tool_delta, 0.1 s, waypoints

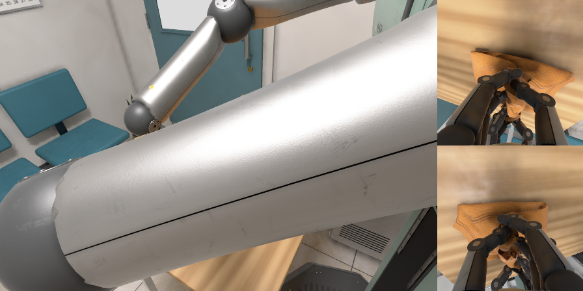R -129 558 513, 20 96 18, 53 -26 81, 5, tips 0 -5 143, 23 -12 141, 0 17 147, -23 0 146. L -36 558 458, -1 95 32, -54 27 -80, 4, tips 0 8 143, 23 11 141, 0 -13 148, -23 -2 146. Base. Camera 618, -5 61 79, 100 8 0

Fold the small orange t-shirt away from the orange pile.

R500500502501500500495t500518489i500500500m500484495r500489494 L501500502499500500496t500481489i500499500m500517493r500510495 B500500500
